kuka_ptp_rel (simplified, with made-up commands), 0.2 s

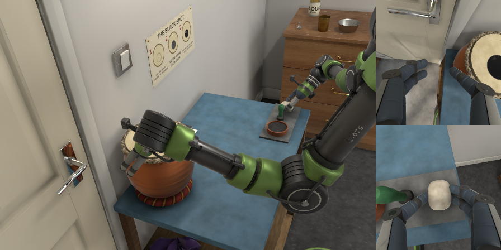R joints 64 7 70 46 -100 17, 397 -529 782, 57 -5 -82, -8 -100 0, 34, tips 0 -24 143, 12 27 146, -12 27 146. L joints 17 17 104 48 -96 77, 650 286 1052, 57 1 -82, 2 -100 0, 40, tips 0 29 145, 12 -28 147, -12 -28 147. Torso joints 704. Base. Camera 165 861 1684, 39 -72 -58, -90 -42 -8

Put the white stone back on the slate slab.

R: PTP_REL {A1 0.01, A2 0.03, A3 -0.18, A4 -0.02, A5 0.09, A6 -0.11}
R: GRIP(27.5)
R: SET_thumb({thumb_x 0.0, thumb_y -34.2, thumb_z 16.1})
R: SET_index({index_x 0.0, index_y 31.1, index_z 11.1})
R: SET_middle({middle_x 0.0, middle_y 31.1, middle_z 11.1})
L: GRIP(40.0)
